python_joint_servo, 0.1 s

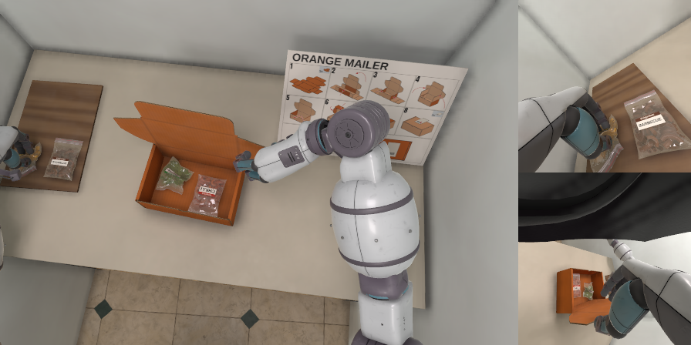R joints 82 30 -30 77 95 -98 -101, 817 -158 1138, 42 34 -84, -62 79 1, 43, tips 21 26 153, 30 90 155, 5 89 155. L joints 50 29 2 87 18 -78 8, 819 508 917, 4 7 -100, -97 -24 -6, 10, tips 22 -43 152, 29 -73 153, 5 -74 154. Torso joints 496. Base. Camera 533 -183 1895, 31 4 -95, 12 -99 0
right.servo_j([1.424, 0.522, -0.531, 1.352, 1.663, -1.705, -1.761])
right.gripper.move(0.043)
right.move_thumb(0.021, 0.026, 0.153)
right.move_index(0.030, 0.090, 0.155)
right.move_middle(0.005, 0.089, 0.155)
left.servo_j([0.874, 0.503, 0.036, 1.522, 0.306, -1.369, 0.132])
left.gripper.move(0.010)
left.move_thumb(0.022, -0.043, 0.152)
left.move_index(0.029, -0.073, 0.153)
left.move_middle(0.005, -0.074, 0.154)
torso.move(0.496)
base.move(0.000, 0.000, 0.000)

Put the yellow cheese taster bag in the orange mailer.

right.servo_j([1.423, 0.523, -0.531, 1.353, 1.663, -1.705, -1.762])
right.move_middle(0.005, 0.090, 0.155)
left.servo_j([0.917, 0.517, 0.035, 1.551, 0.318, -1.442, 0.133])
left.gripper.move(0.000)
left.move_thumb(0.023, -0.050, 0.150)
left.move_index(0.029, -0.069, 0.152)
left.move_middle(0.006, -0.070, 0.153)
